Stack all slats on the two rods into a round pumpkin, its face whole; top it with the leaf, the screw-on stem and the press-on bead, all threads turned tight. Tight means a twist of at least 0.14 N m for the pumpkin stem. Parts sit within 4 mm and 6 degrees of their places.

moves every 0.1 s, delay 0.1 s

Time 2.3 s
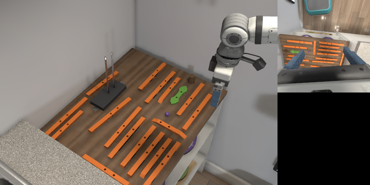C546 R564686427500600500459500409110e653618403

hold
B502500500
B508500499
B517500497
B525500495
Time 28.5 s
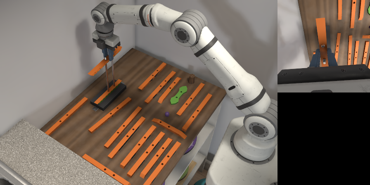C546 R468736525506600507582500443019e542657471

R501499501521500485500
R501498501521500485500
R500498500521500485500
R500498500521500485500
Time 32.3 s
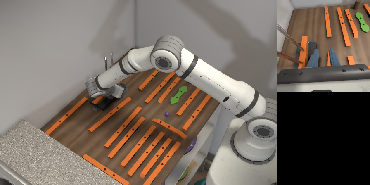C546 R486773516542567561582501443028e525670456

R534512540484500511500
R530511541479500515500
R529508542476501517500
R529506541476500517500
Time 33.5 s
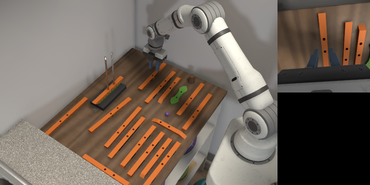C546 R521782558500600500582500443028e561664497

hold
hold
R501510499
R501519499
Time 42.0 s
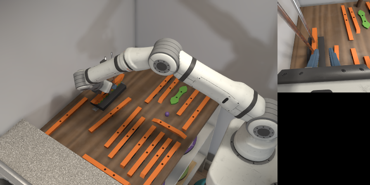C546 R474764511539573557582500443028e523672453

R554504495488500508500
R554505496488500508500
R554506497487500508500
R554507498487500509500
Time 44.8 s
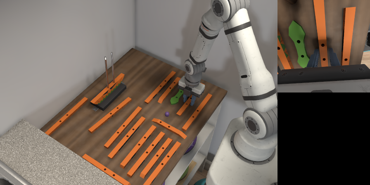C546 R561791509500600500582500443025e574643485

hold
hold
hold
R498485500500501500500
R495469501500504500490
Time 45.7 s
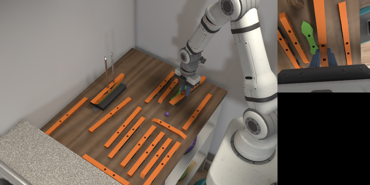C546 R553774511501600500565499424019e577635474

R466470506498543500500
R465471506498543500500
R464472506498543500500
R464473506499544500500
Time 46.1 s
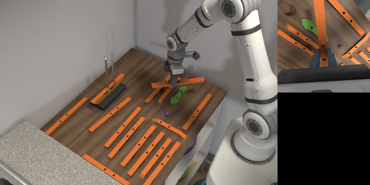C546 R538761513500600497509497400019e576632468

R463474506499544500500
R462475506499544501500
R462475506499543501500
R462476507499543501500
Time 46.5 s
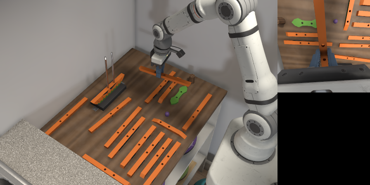C546 R523750515498600496449495414019e573632465

R461476507499543501500
R460477507499544502500
R460477507500544502500
R461478507500544502500
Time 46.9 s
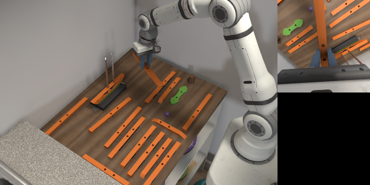C546 R506740518494600497408493461019e568634465

R460478508500543502500
R460479508500543502500
R458479508500542502500
R457480508501540501500
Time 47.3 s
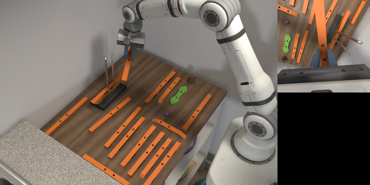C546 R491732521491600501401491514019e562637465

R458483508501530501500
R462488507500519501500
R471495506500509501500
R480501504
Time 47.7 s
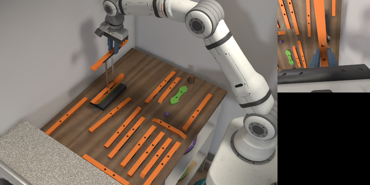C546 R473725524492600505418490556019e552645467

R489502501
hold
hold
hold
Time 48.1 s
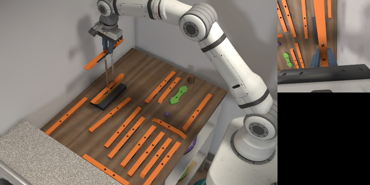C546 R468726525491599506418490557019e548649468

R501505501
R501509501
R501512501
R501512500
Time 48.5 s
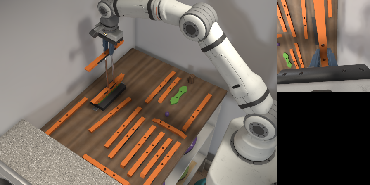C546 R469728525491599506418490557019e548650469

R501510499
R501507499
R502505498
R502505499
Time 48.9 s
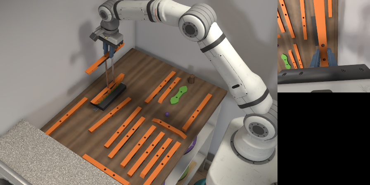C546 R469732525491599506419489557019e548650469

R501506499498500497500
R501506499496499495500
R501504499497499496500
hold
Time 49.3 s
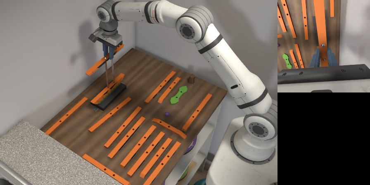C546 R469734525495600503418494557019e546653470

hold
R500502500498500498500
R500505500495500496500
R499506500489500502500
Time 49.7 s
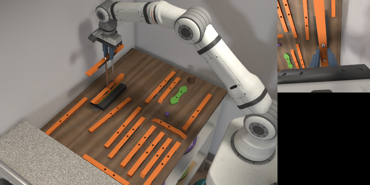C546 R469735525497600501418497557019e545654471

R499504500483500510500
R500500499480500515500
R499500499479500515500
R499499499479500515500
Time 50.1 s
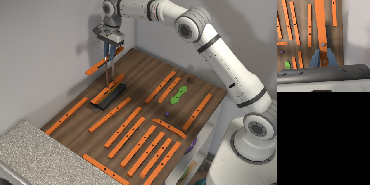C546 R468736525484596477418500557019e546658478

R500499499479500515500
R500499499479501515500
R500499500479501515500
R500499500479500515500
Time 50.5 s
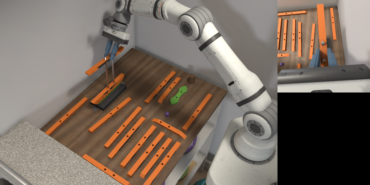C546 R468736524465579450418500557019e550663487

R500499500481500514500
R500502500491500506500
R500507500502500499500
R500517500505500496500
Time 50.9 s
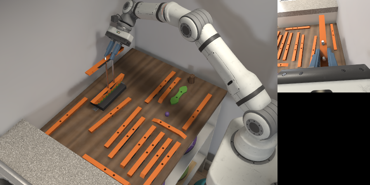C546 R468736524456563436418500557019e551670494

R500524500
R500533500
R500538500
R500540500
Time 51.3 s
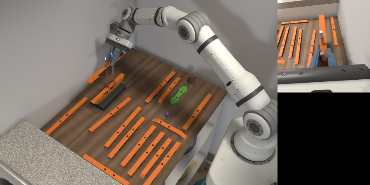C546 R468745524458567439418500557019e550673494

R500541500
R500541500
R500540500
R500533500
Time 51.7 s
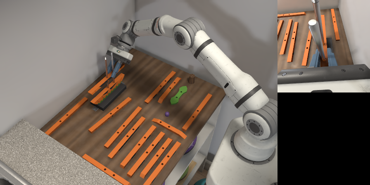C546 R468764524458567439418500557019e547682497

R500526500
R500517500
R500510500500500500510
R500504500500500500509
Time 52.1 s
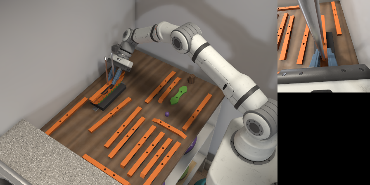C546 R468774524458567439418500557019e545689499

R500501500
hold
hold
hold
R507490509
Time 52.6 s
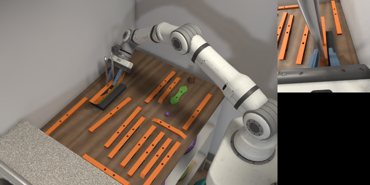C546 R468775524458567439418500557028e545689499

R514480517
R523472518
R528472510502500499500
R531480489506500496500
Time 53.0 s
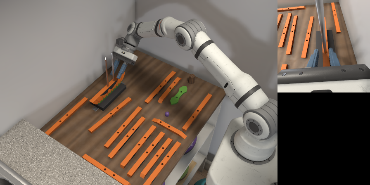C546 R475767530457567439418500557028e549686501

R531492467510500493500
R529500453513499490500
R527504451515499489500
R524506451516499488500
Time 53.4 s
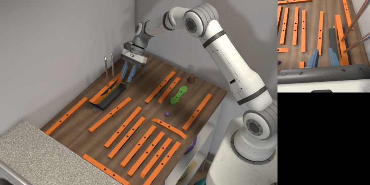C546 R487764517465579450418500557028e555664492

R520507449516499488500
R516507449516499488500
R514509449516499489500
R510510449515499489500
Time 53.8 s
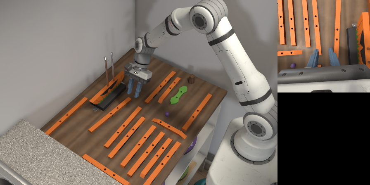C546 R495767496479593470417500556028e556646474

R505511449515500489500
R499514451515500489500
R495516454514499490500
R491518462510500493500
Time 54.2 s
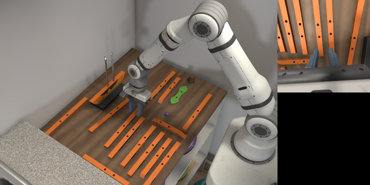C546 R497772475494600492417500556028e552640456

R489519471506500496500
R490519482
R493517490501500499500
R498510496
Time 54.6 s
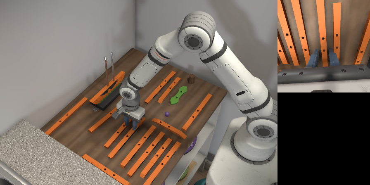C546 R493779465500600500417500555028e544644448

R499503499
R500500500
hold
R500502500
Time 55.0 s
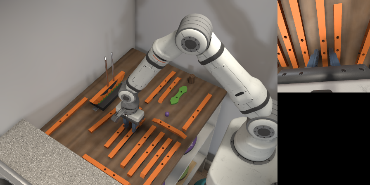C546 R493782464500600500417500555028e542646447

R500510500
R499518500
R499520501
R500516500
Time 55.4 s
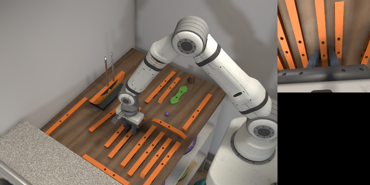C546 R492787464500600500417500555028e539648448

R500509500
R500504500500500500485
R500502500
hold
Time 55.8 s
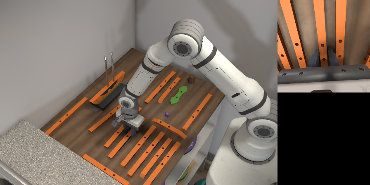C546 R492791464500600500417500555021e537651449

hold
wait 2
R500486500500500500490
R500471502
R498456507500501501500
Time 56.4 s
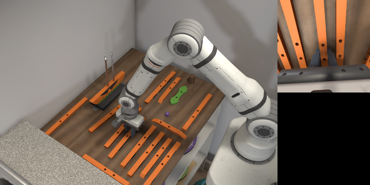C546 R492789464500600500417500555019e537650449

R496450512
R492449519501500501500
R491451525501500501500
R489454530501500502500
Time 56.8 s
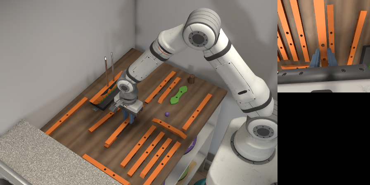C546 R490770469499600501417499556019e548640448

R488456533501501502500
R486459535502501502500
R485461538
R485463540502500501500
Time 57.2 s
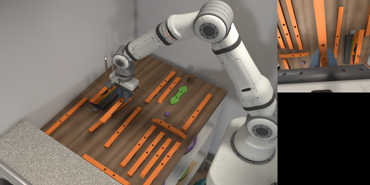C546 R486753480496600502418496557019e555636450

R485465541501500502500
R484467542501500502500
R484469544502500502500
R483472545
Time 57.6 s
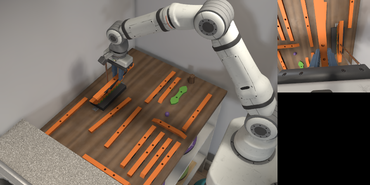C546 R479736499494600504418493557019e556638456

R483475544501501502500
R485481540
R487488534501500501500
R490497526
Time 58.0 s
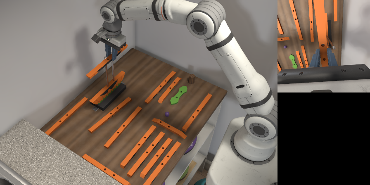C546 R472726517492600505418490557019e551644464

R493504517
R497504509
hold
hold
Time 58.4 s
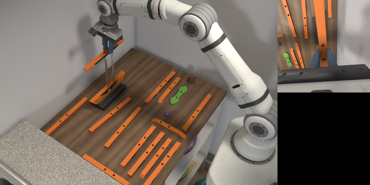C546 R468726525492599506418490557019e548650469

hold
R500505499
R500509499
R500511499
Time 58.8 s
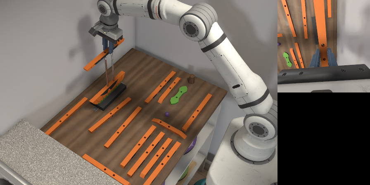C546 R468726525491599506418490557019e548650469

R500511500
R501509500
R502508499
R501506499
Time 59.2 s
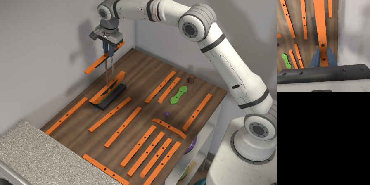C546 R469731525492599506418490557019e547650469

R501505499499500499500
R501508499496500494500
R500512500493500492500
R500513500487499499500
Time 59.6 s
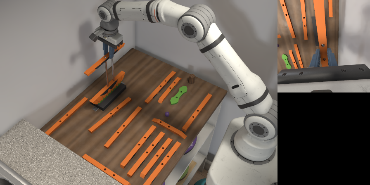C546 R469733525494600504418492557019e546652470

R500505499482500509500
R500500499479500514500
R499499499479500515500
R499499499479500515500
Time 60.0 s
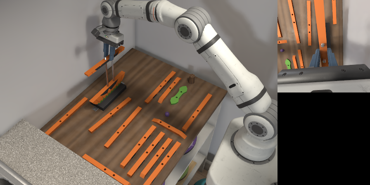C546 R468736525487597481418500557019e546658478

R500498499479500515500
R500498499479500515500
R500498500479500516500
R500498500479501515500
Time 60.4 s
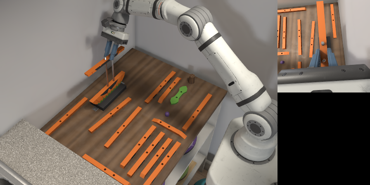C546 R468736524470585457418500557019e549663487

R500499500481500514500
R500502500491500506500
R500507500501500499500
R500519500505500496500
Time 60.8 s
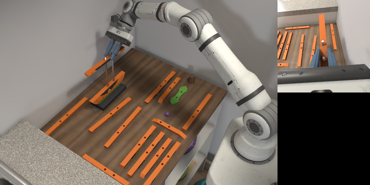C546 R468735524455563436418500557019e551670494

R500528500
R500539500
R500546500
R500549500
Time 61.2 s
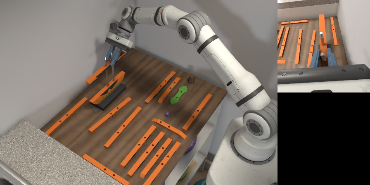C546 R468747524458567439418500557019e549673494

R500548500
R500541500
R500531500
R500520500
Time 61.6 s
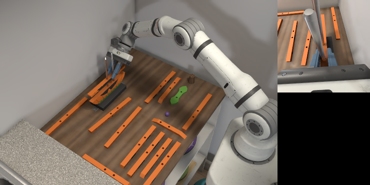C546 R468766524458567439418500557019e546683498

R500511500500500500510
R500504500500500500509
R500501500
hold
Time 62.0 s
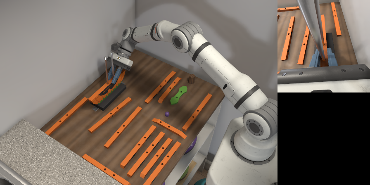C546 R468772524458567439418500557024e546687498

hold
hold
R507490508
R514480518
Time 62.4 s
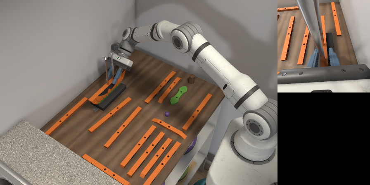C546 R468772525458567439418500557028e546687499

R523473525501500500500
R530474525503500498500
R541486520509500493500
R551499513516500489500
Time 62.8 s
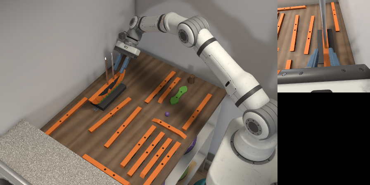C546 R479762535459570442418500557028e551682501

R556509507520500486500
R557513504522500484500
R557517503522499483500
R556518503522499484500
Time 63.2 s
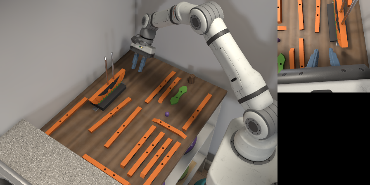C546 R502766538475590465418500558028e560664496

R555520502522500484500
R552521502521500485500
R542522500516499488500
R533521500511499492500
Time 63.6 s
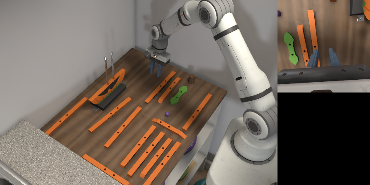C546 R524774539495600493418500557028e565652489

R522520499
R513516499502500498500
R505510499
hold
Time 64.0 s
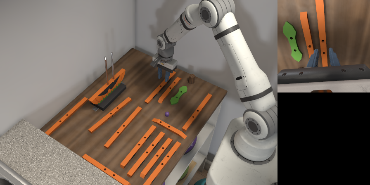C546 R532782539500600500418500557028e565652489

hold
R500500500
R500502500
R500510500
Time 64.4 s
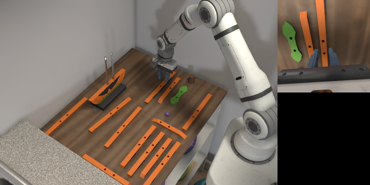C546 R532782539500600500418500557028e565652489

R500518500
R500519500
R500515500
R500509500
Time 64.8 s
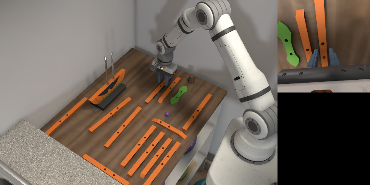C546 R532789539500600500418500557028e564656492

R500505500500500500485
hold
R501501500
hold
